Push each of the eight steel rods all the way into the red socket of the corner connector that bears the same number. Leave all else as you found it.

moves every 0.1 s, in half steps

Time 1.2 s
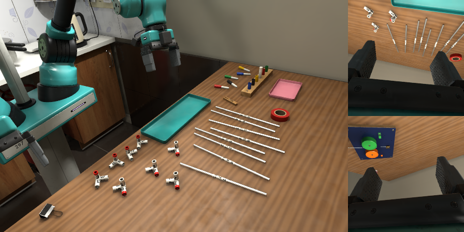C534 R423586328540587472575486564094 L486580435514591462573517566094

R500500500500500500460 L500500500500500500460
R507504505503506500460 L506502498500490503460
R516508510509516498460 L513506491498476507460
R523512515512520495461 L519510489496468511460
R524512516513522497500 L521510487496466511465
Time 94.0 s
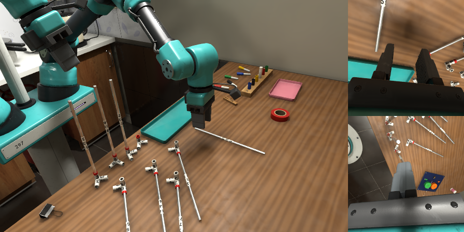C534 R438555384535593496572470438000 L514617407503599487452490413040

L555516509490512464500
L552518508490512464500
L548518507490514464500
L548520507491512471500
L543522508492508478500
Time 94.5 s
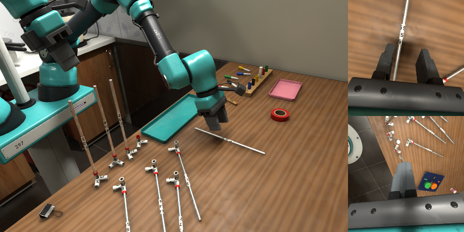C534 R438555384535593496572470438000 L528622409530593477441499419040

L524514503495504485500
L508504501498502494500
hold
L500500500
L502504499500500500481
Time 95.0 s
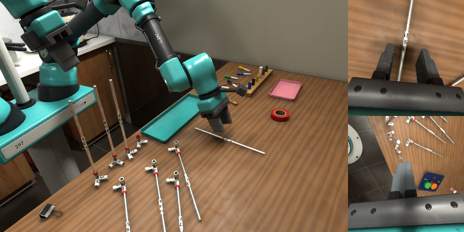C534 R438555384535593496572470438000 L530623409534591475440500420040

L515520490501500502500
L526536481
L523538483
L513524491
L510520494
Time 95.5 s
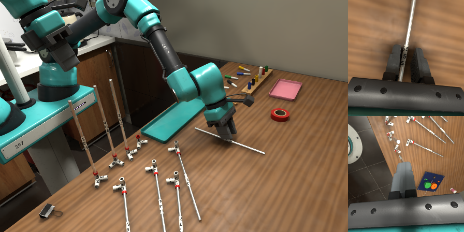C534 R438555384535593496572470438000 L535630406533591476440500420021

L508520494
L506516495
L505510496
hold
L500502500
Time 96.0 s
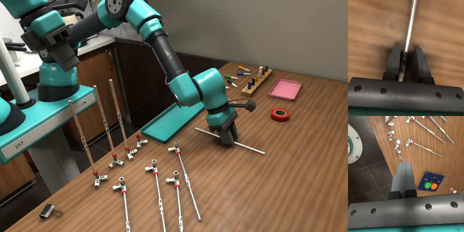C534 R438555384535593496572470438000 L536634405533591476440500420021

L500500500500500500479
hold
hold
hold
hold
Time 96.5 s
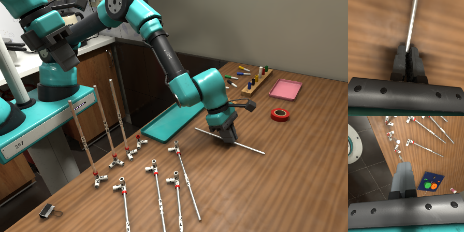C534 R438555384535593496572470438000 L536634405533591476440500420007

hold
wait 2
L481466503502496509500
L459432504504494517500
L440430504508490525500
L429450503510488533500
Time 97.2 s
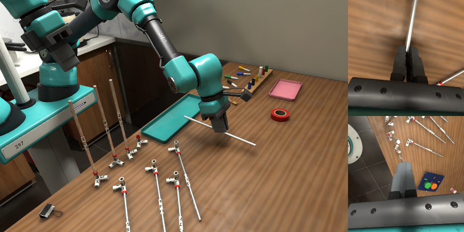C534 R438555384535593496572470438000 L529624406524595480444496417007

L424458504510488536500
L424460504510488536500
L427460504511488535500
L430462501511488535500
L434462503510486536500
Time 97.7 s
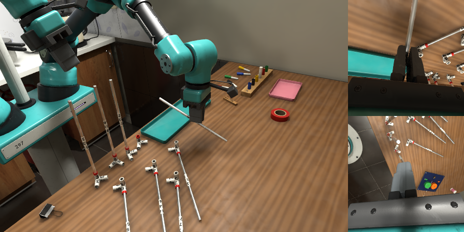C534 R438555384535593496572470438000 L508612407492599491458488410007

L436464502510486536500
L436464502510488536500
L442466502509488535500
L442466502509486535500
L442468502510486536500
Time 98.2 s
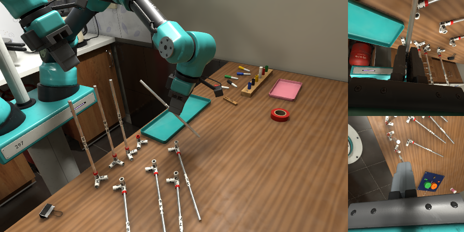C534 R438555384535593496572470438000 L493604408464593495473485405007

L444472503510488536500
L449474502510488536500
L449476502510488536500
L450476503510488536500
L451478505510488536500
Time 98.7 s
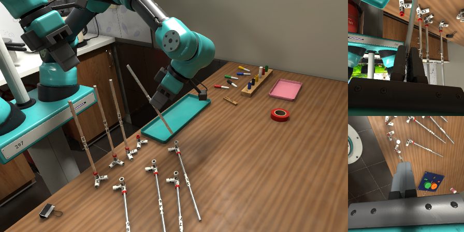C534 R438555384535593496572470438000 L477597408434575498490488401007

L454480505509488535500
L454482505510486536500
L454484505510486536500
L456490506510488536500
L458494507510488533500
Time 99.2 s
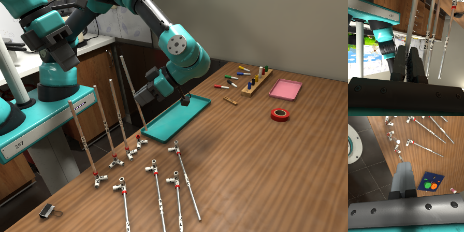C534 R438555384535593496572470438000 L465593410414551494505496400007

L470512505508492525500
L483528504503494516500
L491524502
hold
hold
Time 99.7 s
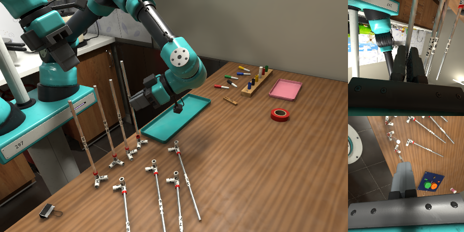C534 R438555384535593496572470438000 L461597410410543492509499400007

hold
R526506530502500509500 L501504502501500502500
R552512564504500517500 L501508502501500504500
R566516580503500521500 L501510502
R562514576501500520500 L499508498
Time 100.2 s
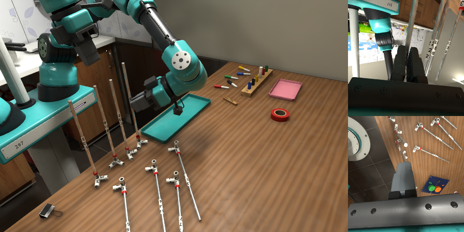C534 R449557397524597497575480437000 L461599411409541492509500400007

R565516579503498521500 L500508500
R559516573504500520500 L500506500
R544530555502500514500 L500508500
R526542530501500507500 L500508500
R509530511 L500504500
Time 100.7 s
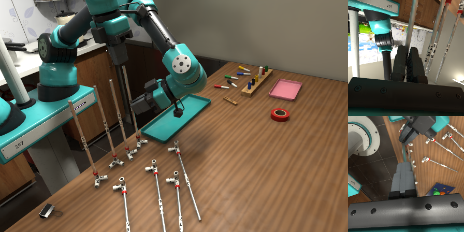C534 R460565411510599499577491437000 L461601411409541492509500400007

R501510502501500502500 L500502500
hold
R500502500
R500500500
R500502500
R500508500 L500504500
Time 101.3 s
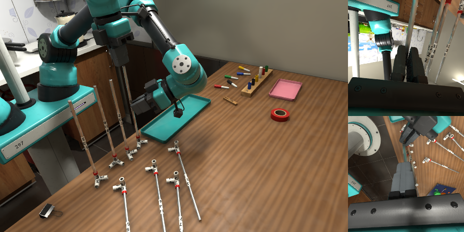C534 R460565411510599499577492437000 L461601411409541492509500400007

R500514500 L500508500
R500518500 L500512500
R500520500 L500512500
R500518500 L500512500
R500518500 L500508500
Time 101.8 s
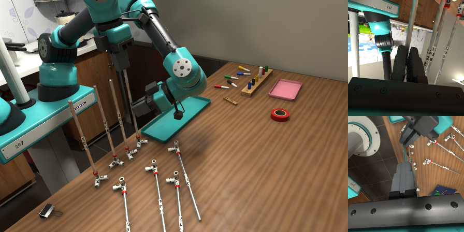C534 R460569411510599499577492437000 L462603411409541492509500400007

R500520500 L500508500
R500522500 L500508500
hold
R500516500
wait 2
R500486500
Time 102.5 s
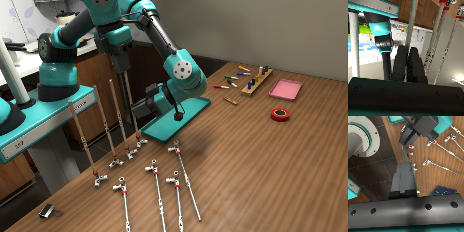C534 R460570411511599499577491437000 L462604411409541492509500400007

R500460500 L500502500500500497517
R500462500
R500484500 L500502500500500500500
R500498500
hold
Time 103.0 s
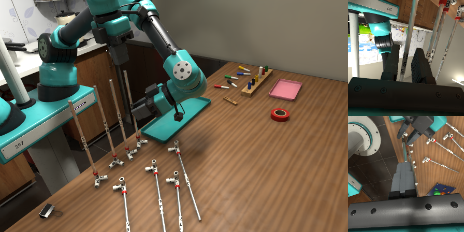C534 R460564411510599499577492437000 L462604411409541492509500400024

hold
R481482474500500500540 L531496502
R463464447 L559490510500500500516
R456456435 L558474540
R455458441 L542458572
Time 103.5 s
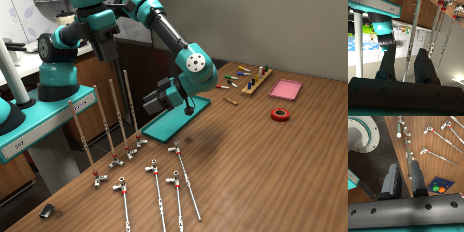C534 R453557401510599500577492437024 L472600417409541492509500400038

R454458440 L537446587
R457460440 L535448588
R453462435 L537450590
R454470437 L537458590
R453482432 L538470594
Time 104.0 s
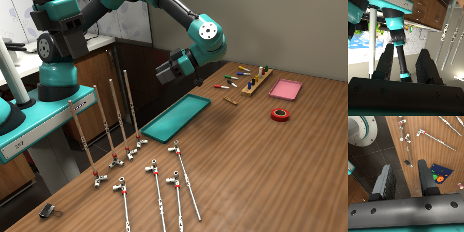C534 R440547384510599500577492437040 L482587441409541492509500400040

R454492437 L537484590
R469496458 L522494557
L508498522
hold
hold
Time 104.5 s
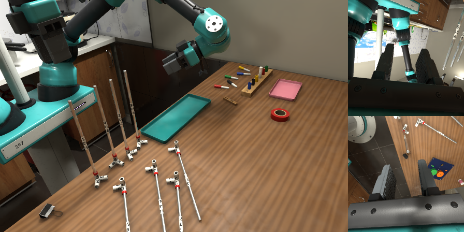C534 R435546376510599500577492437040 L486586451409541492509500400040

hold
L499500498
hold
L499500498
hold
hold
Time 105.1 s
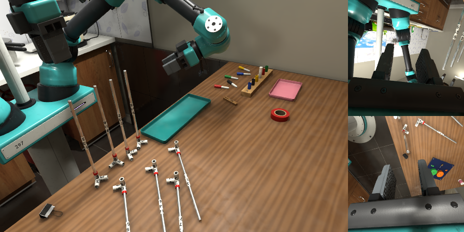C534 R435546376510599500577492437040 L486586451409541492509500400040

hold
hold
hold
hold
hold
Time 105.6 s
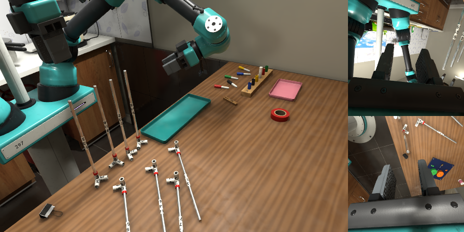C534 R435546376510599500577492437040 L486586451409541492509500400040

done
